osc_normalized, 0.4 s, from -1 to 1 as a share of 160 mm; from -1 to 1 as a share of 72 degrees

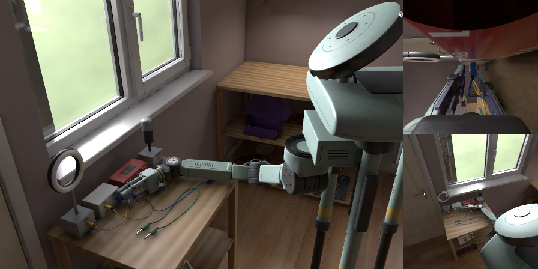R 854 -168 804, 69 72 -6, -5 -3 -100, 24. Base. Camera 456 957 1664, 7 -88 -47, -100 -6 -3

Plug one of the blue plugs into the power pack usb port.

[-0.032, -0.035, 0.010, -0.020, 0.009, 0.000, 0.60, 0.000, 0.000, 0.000]
